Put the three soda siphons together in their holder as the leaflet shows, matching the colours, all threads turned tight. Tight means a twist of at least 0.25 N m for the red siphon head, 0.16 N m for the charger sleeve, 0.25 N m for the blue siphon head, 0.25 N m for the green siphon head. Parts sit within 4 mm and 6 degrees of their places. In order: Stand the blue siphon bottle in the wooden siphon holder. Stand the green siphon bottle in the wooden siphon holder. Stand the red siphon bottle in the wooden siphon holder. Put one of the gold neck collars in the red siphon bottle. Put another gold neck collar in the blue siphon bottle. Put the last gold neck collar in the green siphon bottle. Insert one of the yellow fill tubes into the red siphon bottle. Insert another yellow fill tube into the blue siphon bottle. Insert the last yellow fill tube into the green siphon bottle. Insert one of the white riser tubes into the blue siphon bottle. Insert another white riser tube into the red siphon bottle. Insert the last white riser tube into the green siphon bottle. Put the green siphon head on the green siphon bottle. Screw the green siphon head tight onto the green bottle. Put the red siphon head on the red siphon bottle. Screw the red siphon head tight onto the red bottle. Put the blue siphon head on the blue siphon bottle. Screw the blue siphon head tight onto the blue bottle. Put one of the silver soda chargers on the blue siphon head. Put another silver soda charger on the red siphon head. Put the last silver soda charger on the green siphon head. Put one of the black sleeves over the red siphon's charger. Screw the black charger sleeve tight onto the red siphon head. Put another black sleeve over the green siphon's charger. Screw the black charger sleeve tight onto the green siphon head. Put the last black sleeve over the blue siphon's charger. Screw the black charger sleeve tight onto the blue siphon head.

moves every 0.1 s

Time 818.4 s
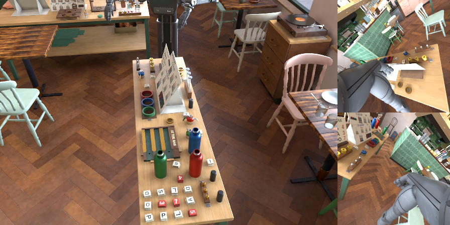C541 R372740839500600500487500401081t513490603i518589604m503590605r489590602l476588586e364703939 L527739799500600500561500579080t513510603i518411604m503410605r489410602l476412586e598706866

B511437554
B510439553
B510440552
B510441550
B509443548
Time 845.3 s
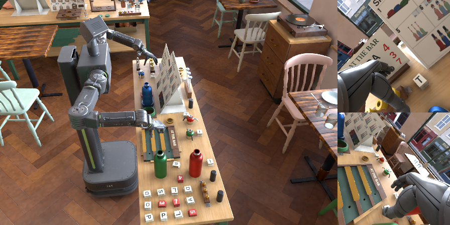C541 R484768511499600501582500557050t512508604i520571606m505570605r491534556l482533550e393719494 L462798744500600500401500488080t513510603i518411604m503410605r489410602l476412586e368730750

R511501431499514500500
R510501435499513500500
R508502447499511500500
R506504460498508500500
R504504476
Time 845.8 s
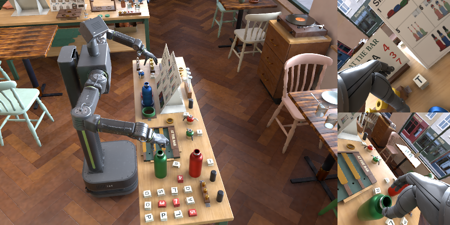C541 R487769489499600501590500543050t512508604i520571606m505570605r491534556l482533550e396720494 L462798744500600500401500488080t513510603i518411604m503410605r489410602l476412586e368730750

hold
hold
hold
R499499500500501499500
hold
hold
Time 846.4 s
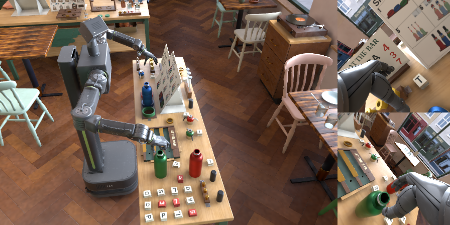C541 R488769487500600500591500542050t512508604i520571606m505570605r491534556l482533550e397720494 L462798744500600500401500488080t513510603i518411604m503410605r489410602l476412586e368730750

R499499501500500500500
R499501501
R500508503
R501517504
R501524504
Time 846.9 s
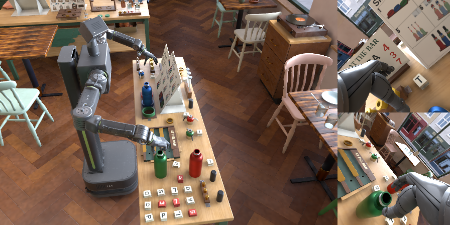C541 R488773488500600500591500542050t512508604i520571606m505570605r491534556l482533550e397720494 L462798744500600500401500488080t513510603i518411604m503410605r489410602l476412586e368730750

R500526503
R499523501
R499518500
R499511500
hold
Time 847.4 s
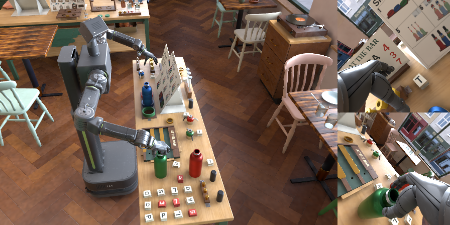C541 R489780489500600500591500542050t512508604i520571606m505570605r491534556l482533550e398721493 L462798744500600500401500488080t513510603i518411604m503410605r489410602l476412586e368730750

hold
Rt500503500i500498500m500498500
Rt500505500i500495500m500495500
Rt500505500
Rt500505500i500495500m500495500
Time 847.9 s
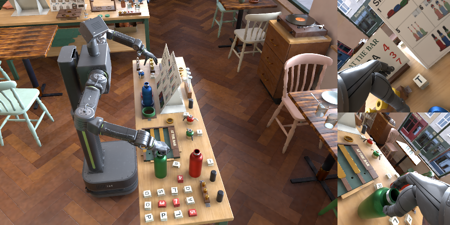C541 R489781489500600500591500542041t513512604i520566606m505566605r491534556l482533550e399721493 L462798744500600500401500488080t513510603i518411604m503410605r489410602l476412586e368730750

Rt500504500i500495500m500496500
Rt500504500i500494500m500496500
Rt500504500i500494500m500496500
Rt500504500i500494500m500496500
Rt500504500i500494500m500496501
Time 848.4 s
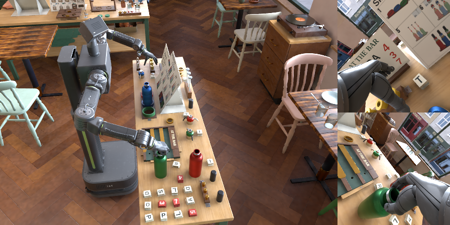C541 R489781489500600500591500542029t513517605i520558606m505559605r491534556l482533550e399721493 L462798744500600500401500488080t513510603i518411604m503410605r489410602l476412586e368730750

Rt500499500i500499499m500496500
Rt500501500i499497499m500499500
Rt501510498i499493498m500497498r500500499
Rt501519496i499490498m500494498r500500497l501500498
Rm500494498
R498497500t501517496i498489498m500494498
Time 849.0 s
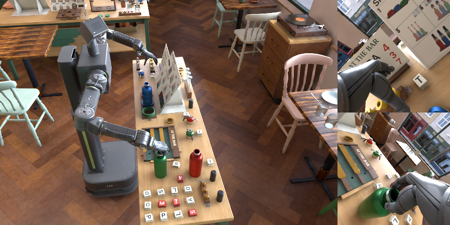C541 R489781489500600500591500542026t513519605i521558606m505557605r492534553l482533548e399721493 L462798744500600500401500488080t513510603i518411604m503410605r489410602l476412586e368730750

R499488500i498489497m500493498r500500498l501500498
R498476502r500500498
R497465509500497499500t502518495i498488497r500500498l500500498
R495459520500494499500t503521494m500492497r500500498l500500498
R491466537500488500500t503523493i498486496m500491497r500500498
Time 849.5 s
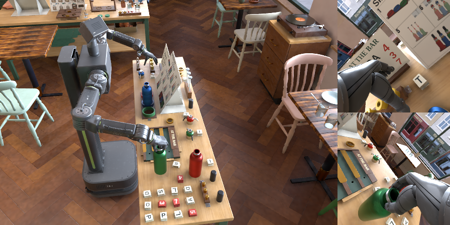C541 R488771492500600500589500545025t512519605i520557606m505557605r492533550l482533545e396719494 L462798744500600500401500488080t513510603i518411604m503410605r489410602l476412586e368730750

R489478553500483500500r500500498l500501498
R486489564500479500500r500501498e494501500
R485494570500477500500
R484496572501477500500
R484497573501476500500
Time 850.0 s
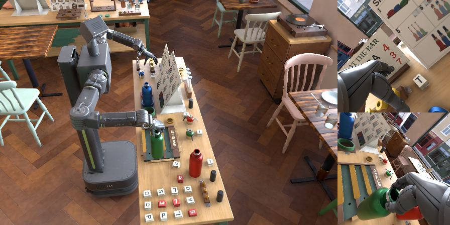C541 R483767517500600499573500568025t512520605i520557606m505557605r492534548l482534544e394719494 L462798744500600500401500488080t513510603i518411604m503410605r489410602l476412586e368730750

R484498573501476500500
R484498573501476501500m499491496r500501499l500501499
R484498573501476501500
R484497573501476500500
R484497573501476500500
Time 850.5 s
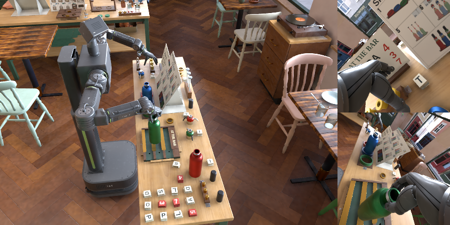C541 R478767545500600499548500588025t512520605i520557606m504556605r492535547l482535543e400720494 L462798744500600500401500488080t513510603i518411604m503410605r489410602l476412586e368730750

R484497572501476500500
R484497572501477500500t504522493r499501499
R484498573501477500500
R484498573501476500500
R484498573501476500500
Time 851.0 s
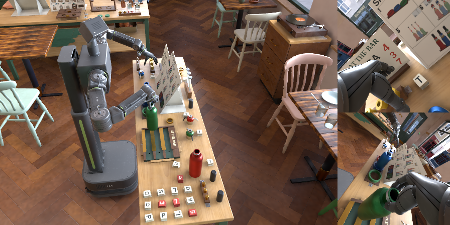C541 R473766574500600500518500598025t513520605i520557606m504556604r491536547l482535543e418725496 L462798744500600500401500488080t513510603i518411604m503410605r489410602l476412586e368730750

R484497572501476500500e565515527
R484497572501477500500e566513533
R484497572500477500500e568511541
R484497571500477500500e566512547
R484499569501477500500e562510554
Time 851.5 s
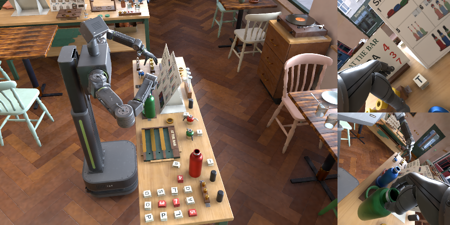C541 R467766602500600499486501599025t513520605i520557606m504556604r491536547l482535543e444731509 L462798744500600500401500488080t513510603i518411604m503410605r489410602l476412586e368730750

R485502564501479500500
R488508550501484500500
R491512534501489500500 L499499499
R495510518t502522493m501493498
R497506508
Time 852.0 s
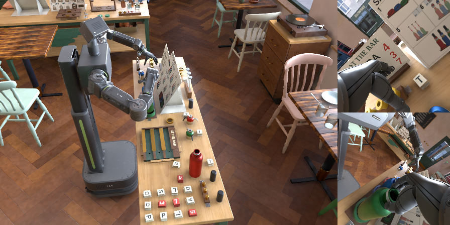C541 R464769618500600500468500595025t513520604i520557606m505556605r491536547l482535543e459735525 L462798744500600500401500488080t513510603i518411604m503410605r489410602l476412586e368731750

R498502502
hold
hold
hold
R501500499501500500500
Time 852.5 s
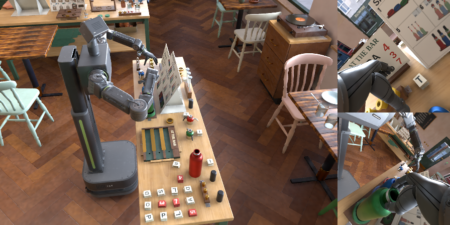C541 R464770619500600500468500595025t512520604i520557606m505557605r491536547l482535543e460736525 L462798744500600500401500488080t513510603i518411604m503410605r489410602l476412586e368731750

R502500499
hold
R501500499501500500500
R500502499
R499505499
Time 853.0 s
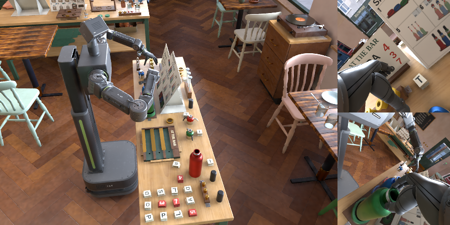C541 R465771619499600501468499595025t512520604i520557606m505557605r491536547l482535543e459736525 L462798744500600500401500488080t513510603i518411604m503410605r489410602l476412586e368731750

R499507499
R499509499
R499513499
R499516499
R499516499
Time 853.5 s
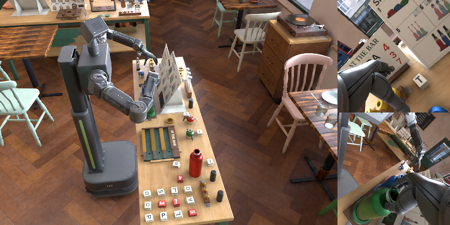C541 R465776619499600502468498595025t512520604i520557606m505557605r491536547l482535543e459739525 L462798744500600500401500488080t513510603i518411604m503410605r489410602l476412586e368731750

R499514499
hold
hold
R499500499
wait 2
R499500499t501511497i499492498m500496498
Rt499500500i500499500m500499500
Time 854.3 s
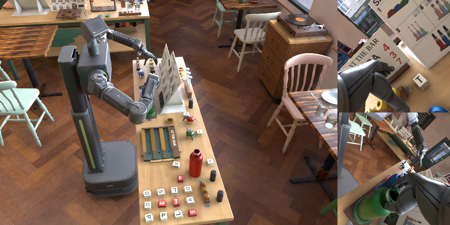C541 R465779619499600502468498595026t512519604i521557606m505557605r491536547l482535543e458741525 L462798744500600500401500488080t513510603i518411604m503410605r489410602l476412586e368731750

Rt500499500i500501500m500501500
R499500499t500499500i500502500m500502500
Rt500499500i500502500m500503500
Rt500498500i500503500m500503500
Rt500493499i499508499m500508500r500500502l500499503
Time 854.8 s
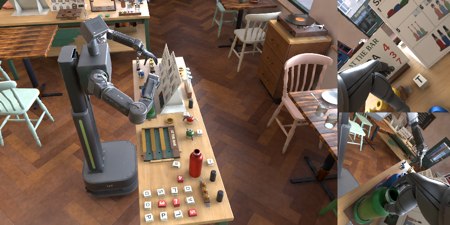C541 R465779619500600501468498595032t512516605i521561606m505560605r491536547l482535543e458741525 L462798744500600500401500488080t513510603i518411604m503410605r489410602l476412586e368731750

Rt500491500i499511499m500511500r500499503
Rr500498506l501499505
Ri500504500r500499503
Rl500500502
Rr500500502l500500501
R499493499l500500501
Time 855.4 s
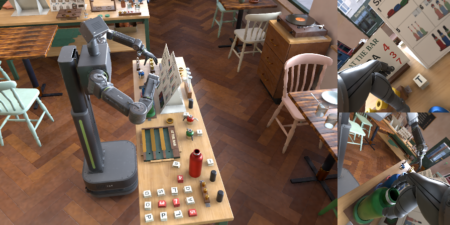C541 R465779619499600501468498595051t512507605i520571605m505571605r491534552l482534548e458741525 L462798744500600500401500488080t513510603i518411604m503410605r489410602l476412586e368731750

R499482499
R502471494500502500500r500500502l500500501
R506463486500505500500
R514466473500512500500t500501500e485480476
R523477457500519500500e472481464
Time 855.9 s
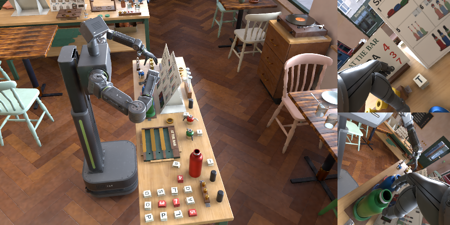C541 R467769616500600502473498596051t512507605i520571605m505571605r491534555l481534549e457736522 L462798744500600500401500488080t513510603i518411604m503410605r489410602l476412586e368731750

R529489445500525500500
R533496438500528500500
R535499436500529500500
R535500435500530500500
R536500435499530500500
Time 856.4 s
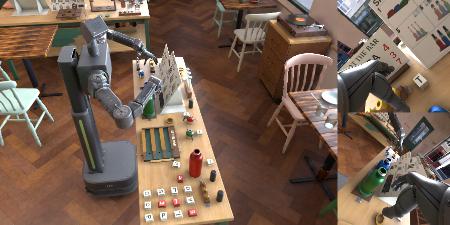C541 R479767593500600502509498600050t512508605i520571605m505571605r491534555l481534549e440731506 L462798744500600500401500488080t513510603i518411604m503410605r489410602l476412586e368731750

R536500435499530500500
R536501434499530500500
R536501434499530500500
R536500434499530500500
R536500435499530500500
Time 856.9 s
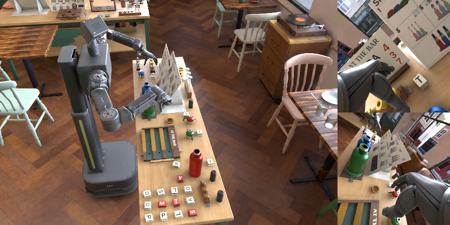C541 R494767567500600502548498588050t512508605i520571605m505571605r491534555l481534549e427728499 L462798744500600500401500488080t513510603i518411604m503410605r489410602l476412586e368731750

R536500435499530499500
R536500435499530499500
R536500435499531499500
R536501435499531500500
R536501436500531500500
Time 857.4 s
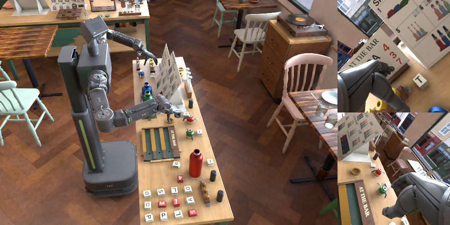C541 R508767541500600501579499561050t512508605i520571605m505571605r491534555l481534549e422727497 L462798744500600500401500488080t513510603i518411604m503410605r489410602l476412586e368731750

R536501436500530500500
R536500436499530499500e511500503
R536500436499530499500e515499505
R536500436499530500500
R536500436499530500500
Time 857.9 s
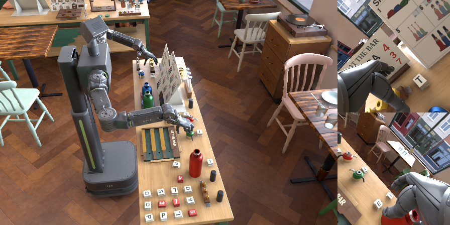C541 R523768516500600502597499524050t512508605i520571605m505571605r491534555l481534549e427728499 L462798744500600500401500488080t513510603i518411604m503410605r489410602l476412586e368731750

R536501438499530500500
R535501440498529500500
R530502447498526500500
R524504459498521499500
R516504472499514499500
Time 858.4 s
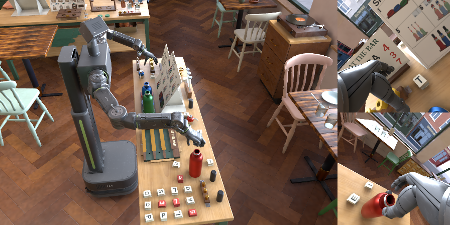C541 R535768493500600501599500488050t512508605i520571605m505571605r491534555l481534549e439729505 L462798744500600500401500488080t513510603i518411604m503410605r489410602l476412586e368731750

hold
hold
hold
hold
R500500501499500500500
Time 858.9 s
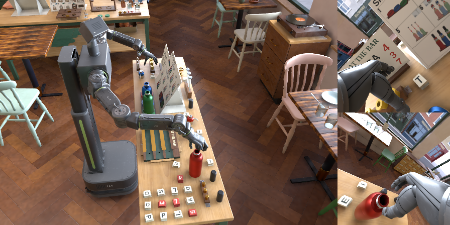C541 R538769489501600501598500481050t512508605i520571605m505571605r491534555l481534549e441729507 L462798744500600500401500488080t513510603i518411604m503410605r489410602l476412586e368731750

hold
R499499500
R498504501
R497513502
R497521502
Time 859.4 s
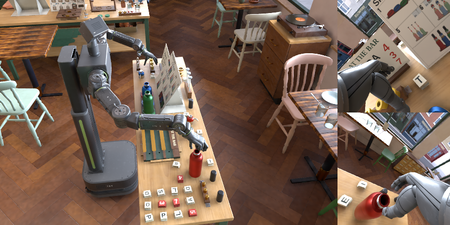C541 R538771489500600500598500481050t512508605i520571605m505571605r491534555l481534549e441730507 L462798744500600500401500488080t513510603i518411604m503410605r489410602l476412586e368731750

R498526501
R498525501
R499521501
R499514500
R499508500
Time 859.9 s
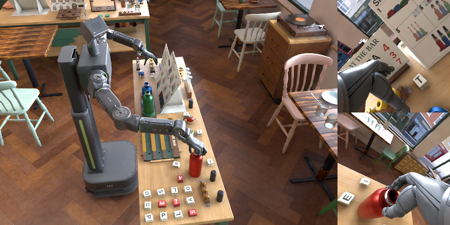C541 R537780490500600500598500481050t512508605i520571605m505571605r491534555l481534549e441733507 L462798744500600500401500488080t513510603i518411604m503410605r489410602l476412586e368731750

hold
hold
Rt500505500i500495500m500495500l501499501
R499499500499500500500
Ri500495500m500495500
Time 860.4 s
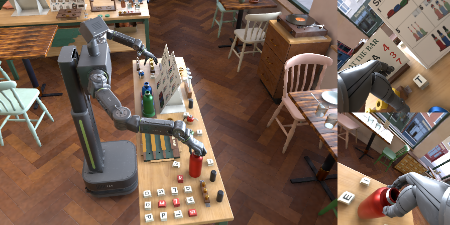C541 R537781490500600500598500481043t512511605i520567605m505567605r491534555l482533550e441733507 L462798744500600500401500488080t513510603i518411604m503410605r489410602l476412586e368731750

Rt500504500i500495500m500495500
Rt500504500i500495500m500495500
Rt500504500i500495500m500495500
Rt500504500i500494500m500495500
Rt500505500i500494500m500495500
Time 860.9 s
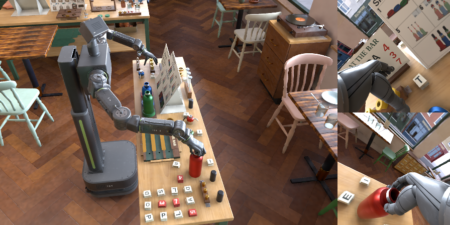C541 R537781490500600499598500481031t512517605i520560606m505560605r491534555l482533550e441733507 L462798744500600500401500488080t513510603i518411604m503410605r489410602l476412586e368731750

Rt500505500i500499500m500495500
Rt500504499i499497499m500499499
Rt501512497i499493498m500495498r500500498l500500498
Rt502520494i498488497m500491496
R498492500t502523493i498487496m500490496r500500497l501500498
R498480500m499489496l501501498
R497467505500499500500r500500498
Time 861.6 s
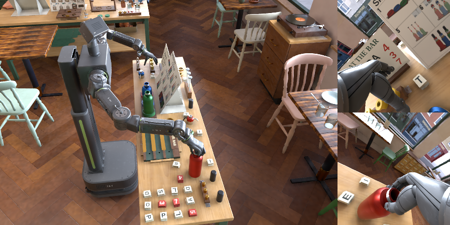C541 R537779490500600499598500481026t513519604i520558605m505558605r491534553l482533548e441733507 L462798744500600500401500488080t513510603i518411604m503410605r489410602l476412586e368731750

R493457513500497500500i499487497r500500498l500500498
R487454528500492500500r500500498l500500498
R479460543500487500500e479485486
R473467556500483500500r500500498l500500498
R470474563501481500500
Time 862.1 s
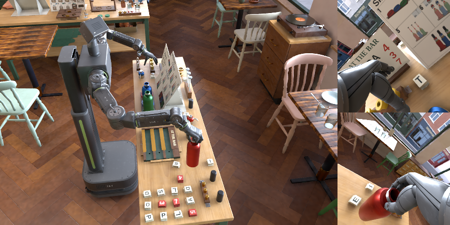C541 R533764501501600499600499492025t513519604i521557605m504557605r492534550l482533545e435728503 L462798744500600500401500488080t513510603i518411604m503410605r489410602l476412586e368730750

R468477567501480501500
R468477568501480501500r500501498l500501499
R468477568501479501500
R468477568501479501500
R468477568501479501500
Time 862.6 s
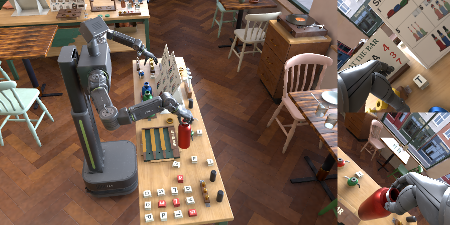C541 R521756527501600499598499519025t512519604i521557606m504557605r492535548l482534543e428726499 L462798744500600500401500488080t513510603i518411604m503410605r489410602l476412586e368730750

R468477568501479501500
R468477568501479500500
R468477568501479500500
R468478568500479501500
R468477568500479501500e520494511
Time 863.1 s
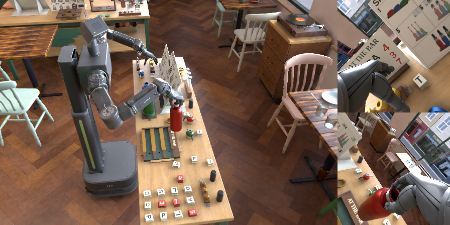C541 R510748553501600499589500546025t513519604i521557606m504557605r492535548l482534543e430725500 L462798744500600500401500488080t513510603i518411604m503410605r489410602l476412586e368730750

R468477568500479501500e524493513
R467477568501479501500e527493515
R467478568501479500500e529488519
R467477567501479500500e529480521
R468477567500479500500e530474524
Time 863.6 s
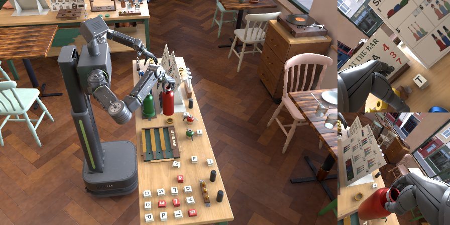C541 R498739580501600499573500568025t513519604i521557606m504557605r492535548l482534543e441721506 L462798744500600500401500488080t513510603i518411604m503410605r489410602l476412586e368730750

R468477567500479501500e531472527
R468478567500479501500e533472533
R468478567501479501500e532472536
R468479568501479500500e531471540
R467480568501479500500e530471544
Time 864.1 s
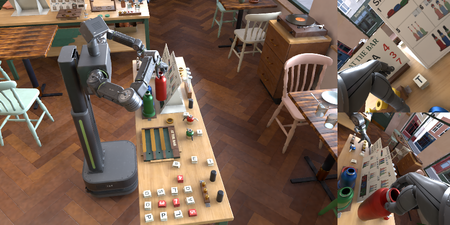C541 R486731606501600499551500586025t513519604i521557605m504557605r492535548l482534543e453710519 L462798744500600500401500488080t513510603i518411604m503410605r489410602l476412586e368731750

R467483568500479500500e530474549
R466486569501479501500e529479554
R466490569501479501500e528484558
R467493569501479500500e526488561
R467496569501479500500e523491564
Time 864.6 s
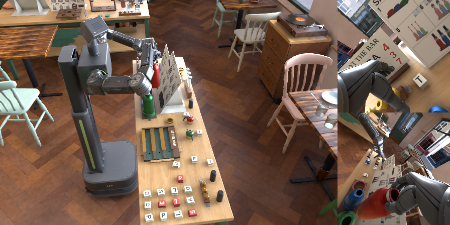C541 R474726634500600499525501597025t513519604i521557606m504557605r492535548l482534543e464701539 L462798744500600500401500488080t513510603i518411604m503410605r489410602l476412586e368731750

R466498569501479500500e519493567
R467506567501479500500e516499566
R469516563501481500500e513506563
R474533552501484500500e513521553
R480549539501488500500e512531539
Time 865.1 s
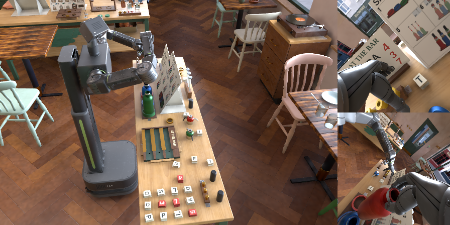C541 R463731659501600498499502600025t513519604i521557606m504557605r492535548l482534543e471702564 L462798744500600500401500488080t513510603i518411604m503410605r489410602l476412586e368731750

R486562526501491501500e511538525
R490569516501494501500e508537517
R492571511501496500500
R493570508501497500500
R494562506
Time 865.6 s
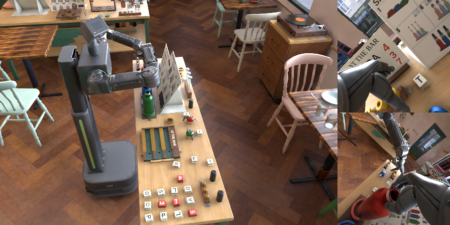C541 R460757667500600499490501599025t513519604i521557606m504557605r492535548l482534543e475716571 L462798744500600500401500488080t513510603i518411604m503410605r489410602l476412586e368731750

R495550504501498500500
R497535501
hold
hold
hold
